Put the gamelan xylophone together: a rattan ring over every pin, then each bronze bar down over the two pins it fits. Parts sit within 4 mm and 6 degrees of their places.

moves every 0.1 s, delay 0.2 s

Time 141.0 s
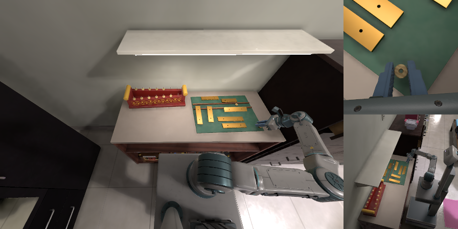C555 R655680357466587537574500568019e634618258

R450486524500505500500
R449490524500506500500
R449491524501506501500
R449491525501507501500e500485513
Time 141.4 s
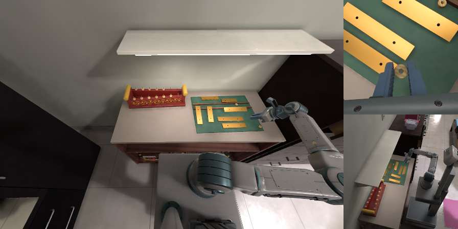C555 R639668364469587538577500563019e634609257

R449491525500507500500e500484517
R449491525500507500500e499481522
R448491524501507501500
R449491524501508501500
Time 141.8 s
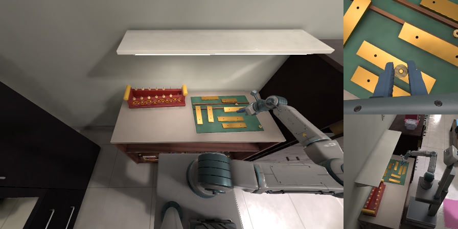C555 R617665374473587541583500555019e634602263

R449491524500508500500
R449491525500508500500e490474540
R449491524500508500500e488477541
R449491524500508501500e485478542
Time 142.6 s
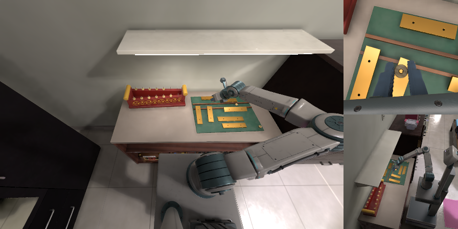C555 R574657394483587546594500535019e626581294

R449493525500508500500
R449494525500508500500
R449496524500507500500e466497545
R449497524500507501500e465502543
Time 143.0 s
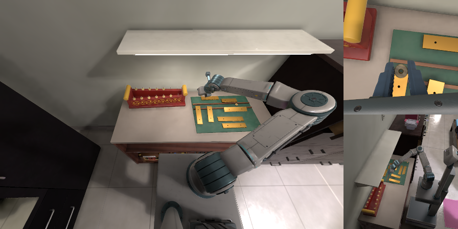C555 R552654405489587548597500523019e614576314

R449499524500506501500e462503541
R448499524501506500500e459504539
R448499524501505500500e457506537
R449500524500505500500e455507534
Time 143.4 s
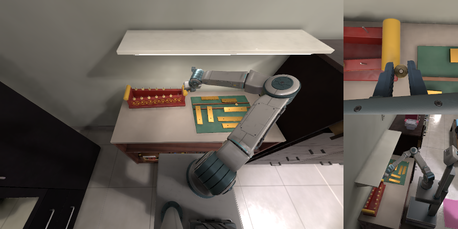C555 R530653415493587549599500513019e599576332

R450503524500504500500e454510531
R453506522e457513527
R465511516501501500500e468514520
R480514509
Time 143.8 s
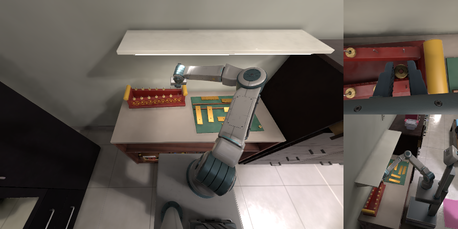C555 R508653425497587549600500506019e580579347

R492511504
hold
hold
hold
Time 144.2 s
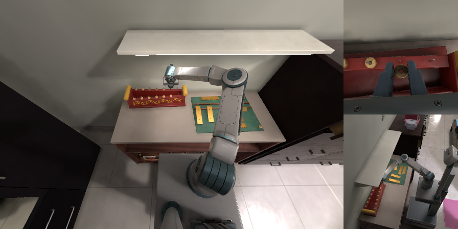C555 R498659429498587550600500505019e570584353

hold
R500501505
R500503511
R499507511
R499509508
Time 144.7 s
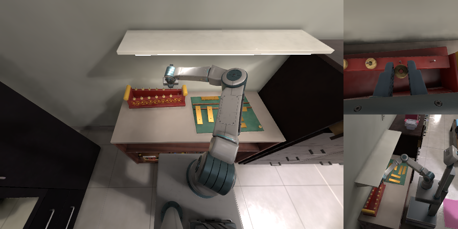C555 R498659430497586550600500505019e570584353

R500510503
R501511501
R500512500
R500512500
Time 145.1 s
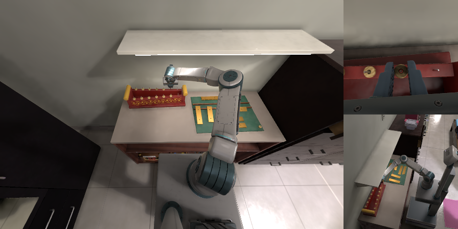C555 R497662434497587550600500505019e568587355

R500512500
R500511500
R500507499
hold
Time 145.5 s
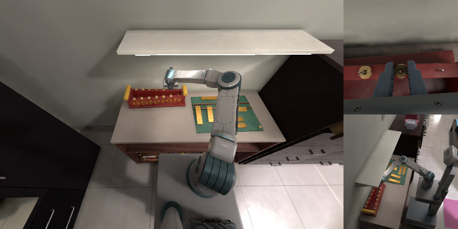C555 R497667434497586550600500505019e567590355

hold
hold
R500499501500500500512
hold
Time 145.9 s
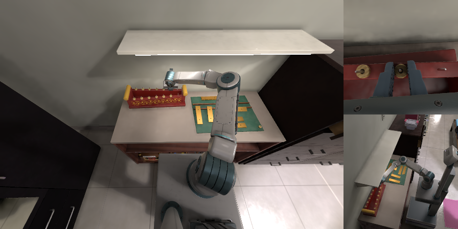C555 R497669433497586550600500505019e567590356

R500500500
hold
R500498499
R500488500e503497498
R502476500
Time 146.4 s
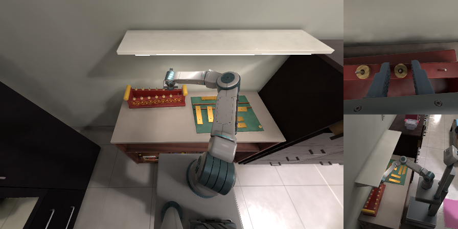C555 R497669433497586550600500505031e567590356

R511467498
R521463495499500500500
R537473492498500500500
R548486491498500500500e537491480
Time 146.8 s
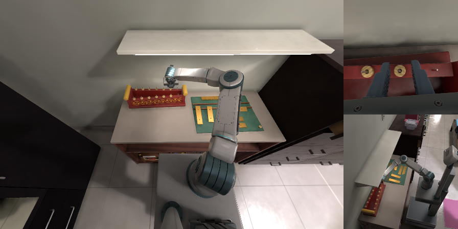C555 R499660433497586550600500505031e569586354

R555496490497500500500
R555500489496500500500
R554501489496500499500
R554502489496500499500e533500476
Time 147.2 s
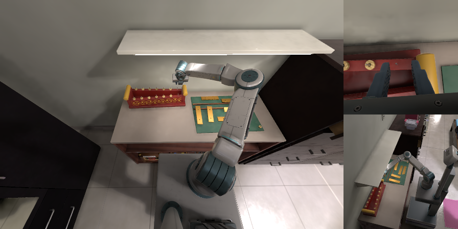C555 R517653430497588547600500505031e584580345

R554503489496500500500e532504476
R554504489495500500500e530505476
R554506489495500500500e526505478
R554508489495500500500e524506478
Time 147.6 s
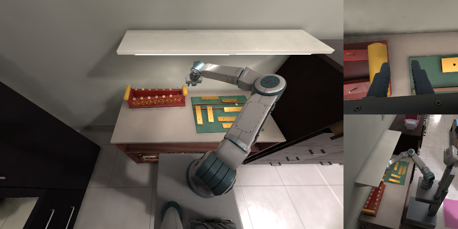C555 R541653425498590543600500505031e598580335

R554510489495500499500e522508479
R554510490495501499500e520509480
R554511490495501500500e519510481
R553511489495500500500e517511482
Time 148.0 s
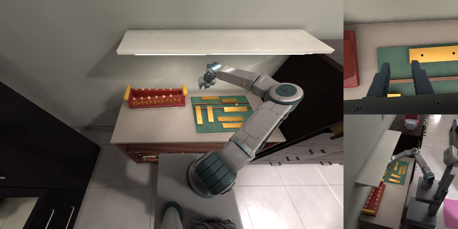C555 R563656421498593536600500506031e609582326

R553511489495500499500e515511483
R553511489495500499500
R553511489496500500500
R554511489496500500500
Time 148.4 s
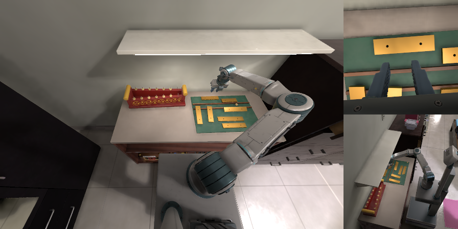C555 R586661417498596529600500505031e616587318

R554511489496500499500
R553510490496500499500e508514492
R553511489496501500500e507516493
R552512489497500500500e506516494
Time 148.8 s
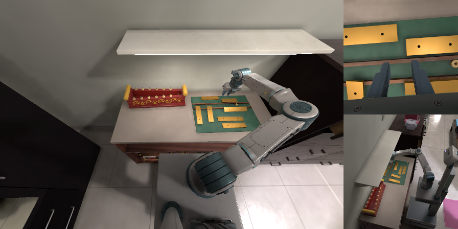C555 R609666412499597523600500505031e621591313

R549517490497500499500
R544521491
R529524494
R514521497
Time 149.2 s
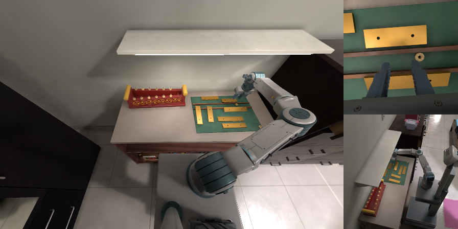C555 R631671408499598518600500505031e623599311

R504512499499500499500
hold
R500500500500500500500
R500500500
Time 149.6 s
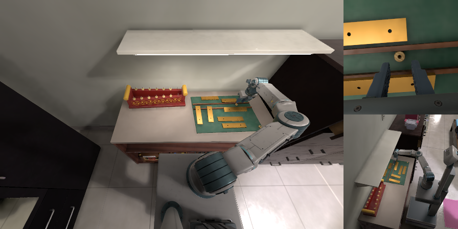C555 R639680406499599517600500505031e624604311

R499502500
R498509500
R498516500
R499518500
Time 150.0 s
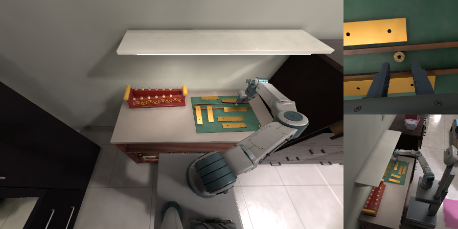C555 R639680406499599517600500505031e623605311

R499516500
R499515500
R500514500
R500508500
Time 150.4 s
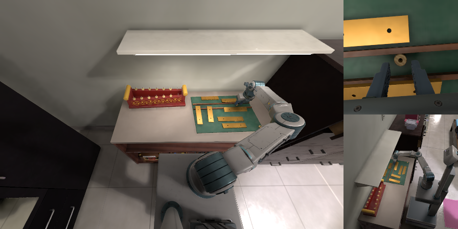C555 R639687406499599517600500505031e623608312

hold
hold
R500500500
R500500500500500500485
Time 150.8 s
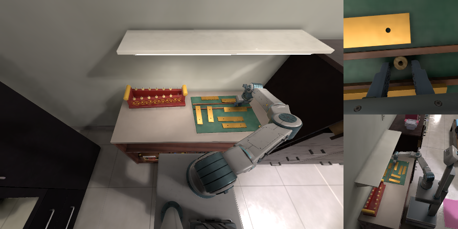C555 R638691406499599517600500505031e623610313

hold
hold
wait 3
R500488500
R499475500
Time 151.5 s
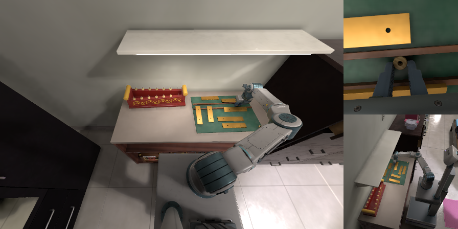C555 R638691406499599517600500505020e623610312

R493461500500499500500
R485456501500497500500e501477493
R470461501500495500500
R456473502500494500500
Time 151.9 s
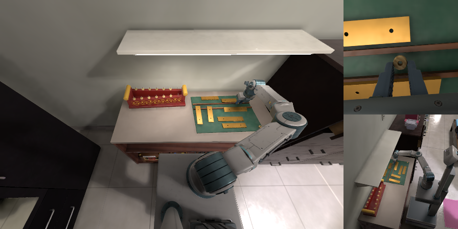C555 R637681406499598517600500506020e623604311

R448483503499492500500
R445488503499491500500
R445489503500490501500
R445489502500490501500e494491507
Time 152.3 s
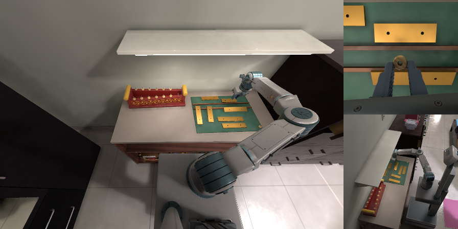C555 R621669407498599517599499515020e623595310

R445489502500489501500e493494510
R444490502500489500500
R445489502500488500500
R445488503500488500500
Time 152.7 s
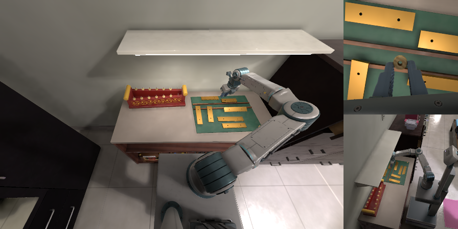C555 R597664408495599517596500529020e620591314

R445489503500489501500e486495519
R445489502500489501500e485495519
R445490502500489500500e483495520
R445490502500489500500e481496522
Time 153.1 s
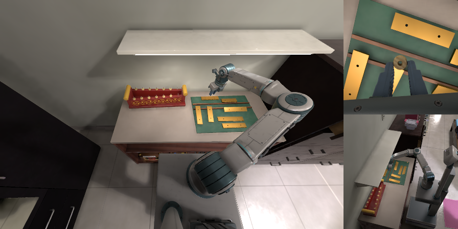C555 R574659408493599516589500545020e614586320

R444492502500490500500e479497523
R445493502500491501500
R444495503500491501500
R445497503500492500500
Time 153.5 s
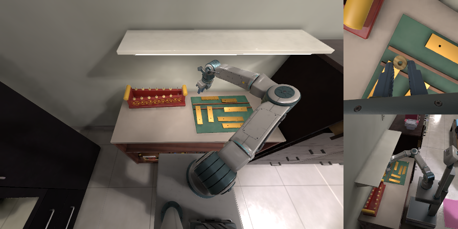C555 R551655409490599514581500558020e606585329

R446502502500495500500e471502525
R450506502500497500500e473506523
R464512502
R479515501
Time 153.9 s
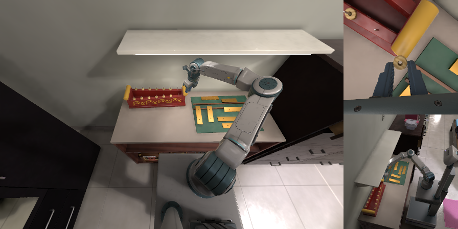C555 R527654410489599513574500567020e595584339

R492511500
hold
hold
hold
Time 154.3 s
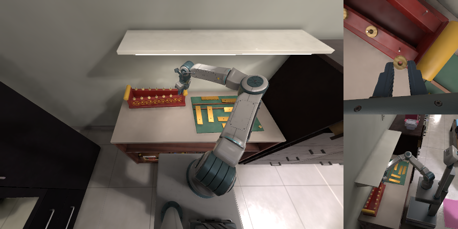C555 R517659410489599512574500568020e588586345

hold
R496503504
R492506508
R493510507
R497513503
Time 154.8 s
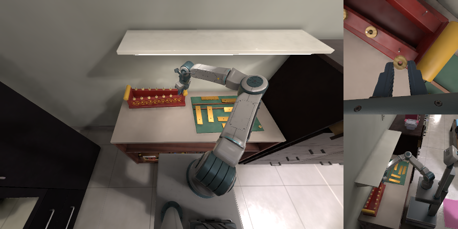C555 R516660411488599513574500568020e588587345

R500515501
R500515500
R500514500
R500513500
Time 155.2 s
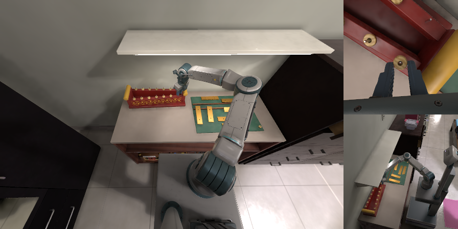C555 R514665413488599512574500568020e585590348

R500508500
hold
hold
hold
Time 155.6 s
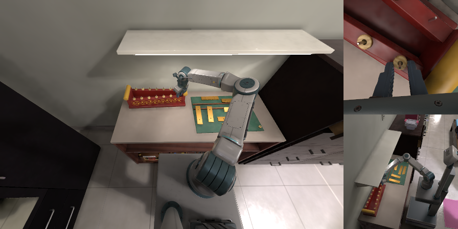C555 R514670413488599512574500568020e585592348

R500500500500499500512
hold
hold
hold
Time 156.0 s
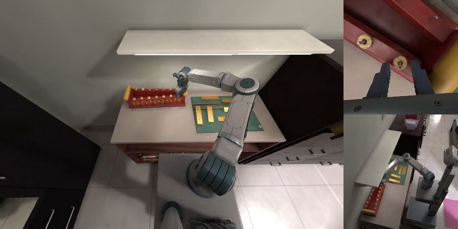C555 R514670413488599512573500568032e585592348

R500498500
R500488500
R502475499e503491496
R511465495500501500500
R523463491
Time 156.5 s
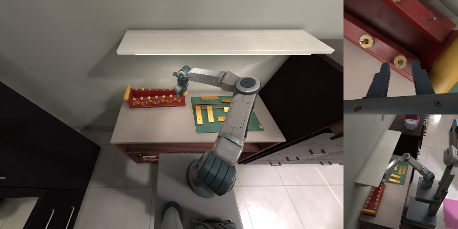C555 R514667412488599512573500568032e585591348

R537473486501503501500
R547487482502504502500
R552497480502505502500e541496463
R553500479502506502500e540501461
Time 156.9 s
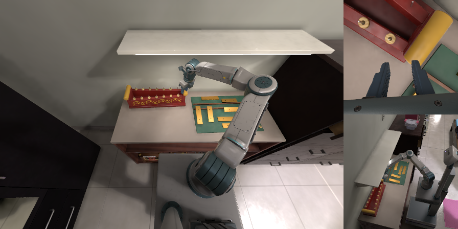C555 R526654408488598514575500566032e593584341

R552504479502507502500
R553504480502507502500
R553505480503507502500
R552506480503507502500e528505456
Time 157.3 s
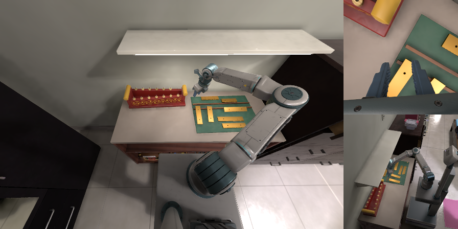C555 R548654400486597519581500559032e610583324

R552507480503508502500e526508455
R552508480503508502500e523508454
R552508480504508502500e519507454
R552508480504509502500e516508455
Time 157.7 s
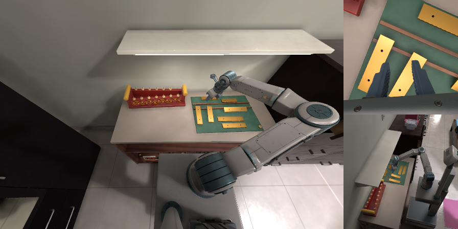C555 R571657392486596525587500549032e622584305

R552508480504509501500e514510455
R552508479503509501500e511510457
R552508479504509502500e508510458
R553508480504509501500e506511460
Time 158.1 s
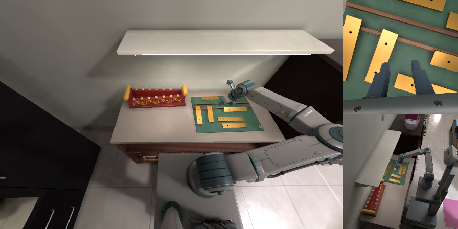C555 R593660383487594532592500538032e630588286

R553508480504508501500e505515460
R552508480504508501500e503515464
R553508479504508501500e501514467
R553508479503508500500e500514470
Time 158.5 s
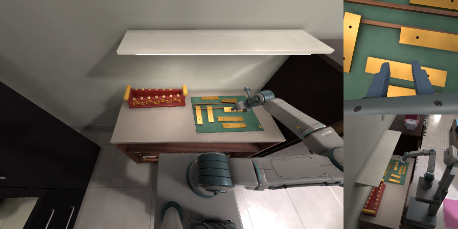C555 R615664375489591539597500526032e633593268

R552508479503508500500
R552508480503507500500
R552508480503506500500
R552509480503506500500e499519484
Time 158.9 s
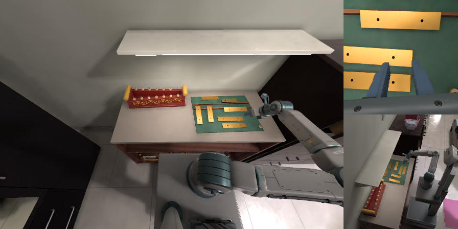C555 R638667366493589545599500515032e633599255

R550514480503506500500
R545519482502505500500
R530522488
R514521495
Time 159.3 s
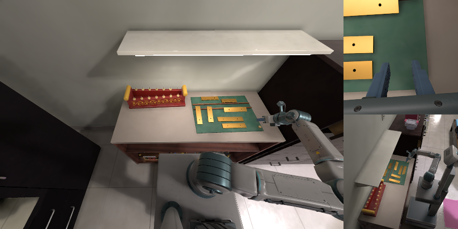C555 R659673358496587549600501507032e633607248

R504514499
hold
hold
hold
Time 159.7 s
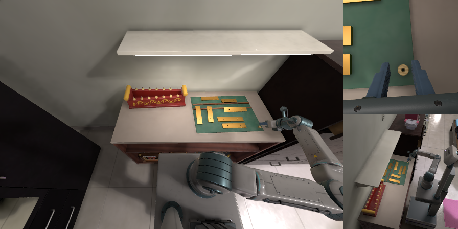C555 R665680356497587550600501505032e633613247

hold
R501508500
R501515501
R501518501
R501516500
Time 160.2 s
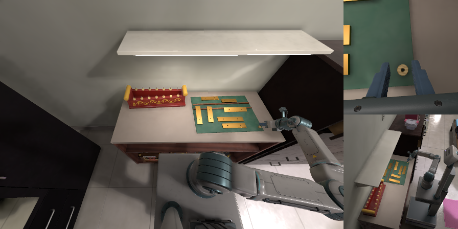C555 R666682356497587549600500505032e633614248

R501515500e499514500
R500513500e499511499
R499508500
hold
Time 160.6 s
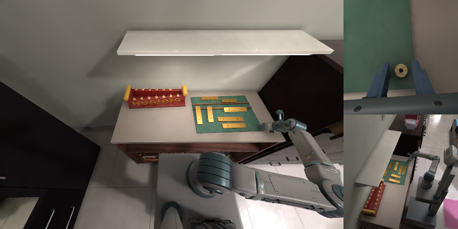C555 R666689356497587550600500505032e633618249

hold
hold
R500500500501500500485
hold
R500500500500500500500
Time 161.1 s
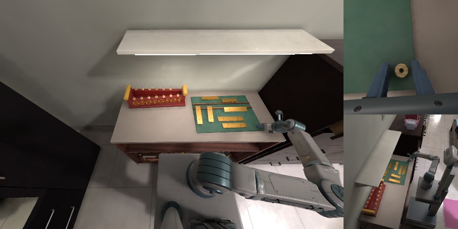C555 R666689356497587549600500505032e633619249

hold
R500500500500500500497
hold
hold
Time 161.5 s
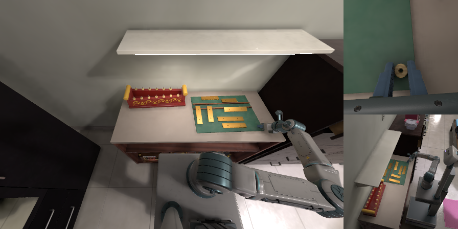C555 R666689356497586550600500505019e633619248

R500488500
R499475501
R493461503
R485456507500501500500
R471464514e500473502
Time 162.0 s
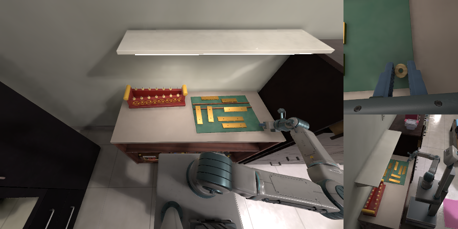C555 R665683357497586550600500505019e633616248

R458477521500502500500e500477506
R451487524500502500500e501481512
R450490524500502500500e501481515
R450492524500502500500e501481519
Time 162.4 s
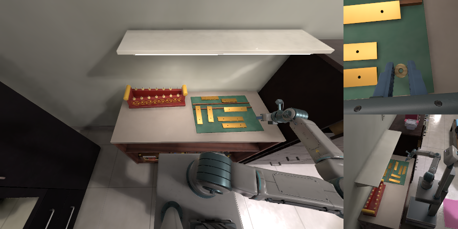C555 R652669363499587550600500503019e633604248

R450492525500502500500e501483523
R449492525500503501500
R450492524500503501500
R450492524500503500500e499486531
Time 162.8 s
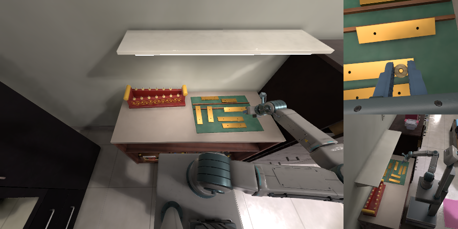C555 R631666373501587550600499500019e633597256

R450492524501503500500e498490533
R450492524501503501500e496490537
R450492524500503501500e495491539
R450491525500503500500e493492543
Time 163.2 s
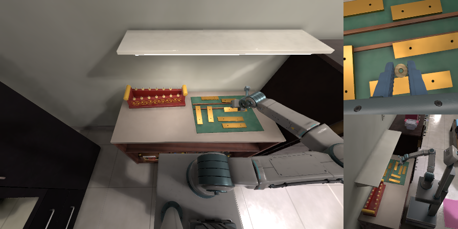C555 R609662383503586550600500495019e633590270

R450492524500503500500e490494545
R450492524500503500500e487494547
R450492524500504500500e485495547
R450491524500503500500e481495548
